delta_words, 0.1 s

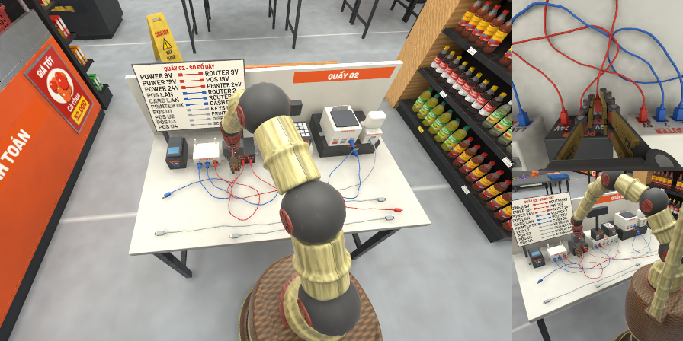R -97 885 639, 0 100 0, -99 0 -10, 12. Base. Camera 1734, 0 82 58, 100 0 0

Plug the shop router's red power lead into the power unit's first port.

R down 2 away 2 tipaway 0 close 12 B500500500
